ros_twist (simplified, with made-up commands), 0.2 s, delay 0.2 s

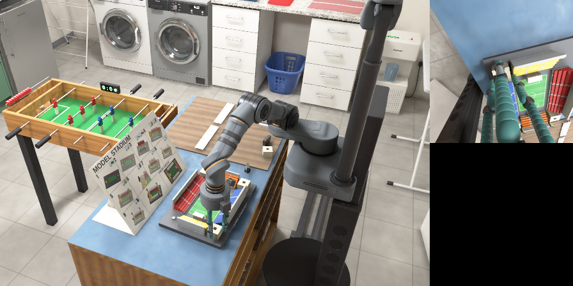R 316 452 52, 0 0 -100, 89 45 0, 49. Base. Camera -68 1370 1173, 31 -74 -60, -92 -39 1

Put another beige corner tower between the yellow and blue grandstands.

twist: {linear: {x: 0.000, y: 0.000, z: 0.000}, angular: {x: 0.02, y: 0.01, z: 0.00}}
gripper: {position: 0.065}
cmd_vel: {linear: {x: 0.000, y: 0.000}, angular: {z: 0.00}}
